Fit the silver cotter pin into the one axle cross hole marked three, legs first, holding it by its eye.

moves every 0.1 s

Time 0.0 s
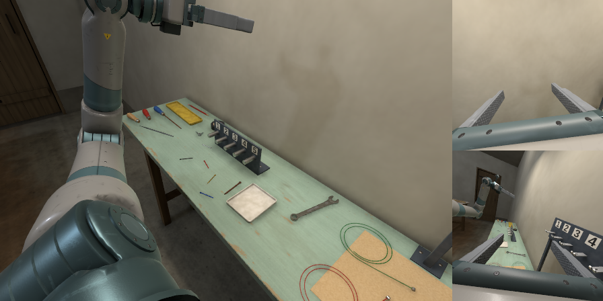C536 R602549276466511594593488535128e630613167 L507520403585524547549498413128e422584371

R500499498 L500499498500500500497
L496503499498500500500
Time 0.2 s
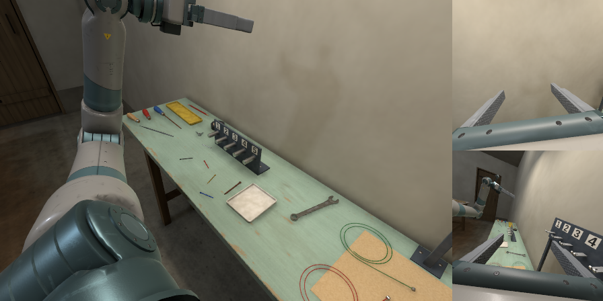C536 R602549275466511594593488535128e630613167 L507520403585524547549497413125e422584371

L491511500496500499493
L482525504489500498500
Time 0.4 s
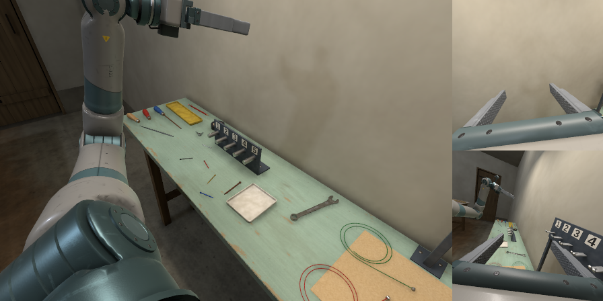C536 R602549275466511594593488535128e630613167 L505523404585525546549494413118e423586371

L474540507482499497491
L467553511474499497500
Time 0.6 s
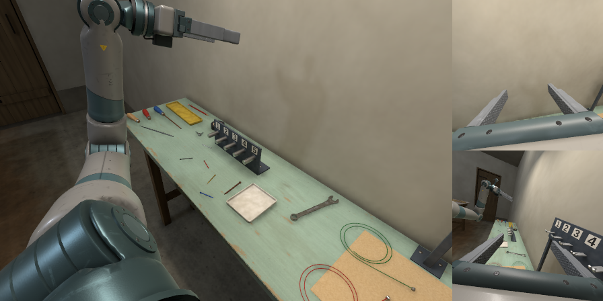C536 R602549275466511594593488535128e630613167 L500531406586528543549482415109e425592369

L464560513469498497492
L464563515464496498500
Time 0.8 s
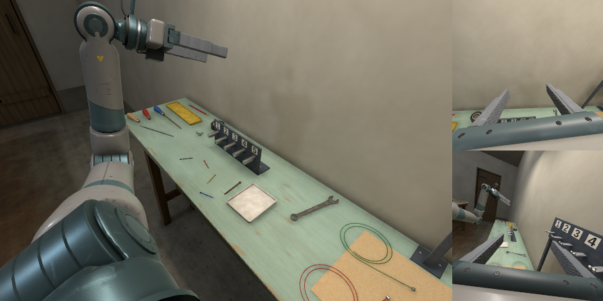C536 R602549275466511594593488535128e630613167 L493542408586534538549464420101e427600367

L466564515462495499492
L469563516460493501500e484514484
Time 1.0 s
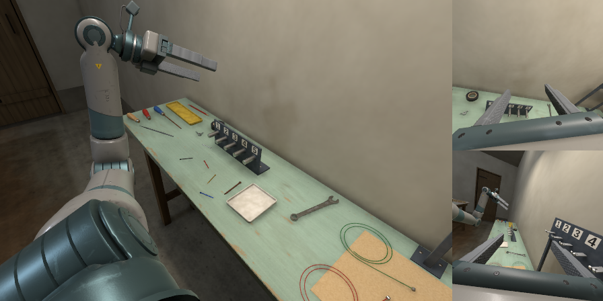C536 R602549275466511594593488535128e631613167 L489551411586540533550450429093e427605364

L472562516460492502492e468504480
L474558516460490503500e455492478
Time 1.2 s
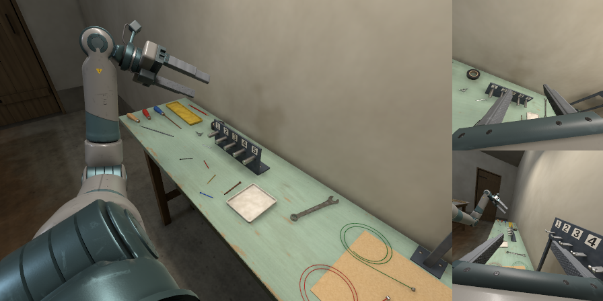C536 R602549275466511594593488535128e630613167 L482566415584550523554431452085e422607361

L476555517461489504493e451482479
L479552517462488506500e454472484
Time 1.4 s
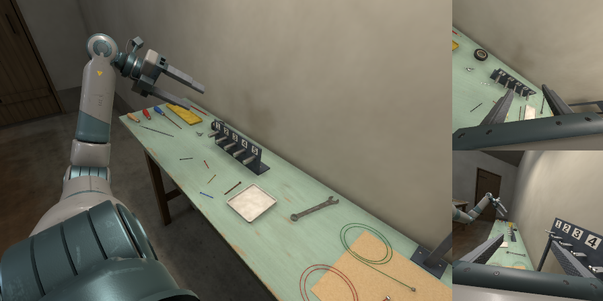C536 R602549275466511594593488535128e631613167 L478576418581557515558423474078e413604357

R500500499 L482550517463487507495e465469491
L486544515467487508500
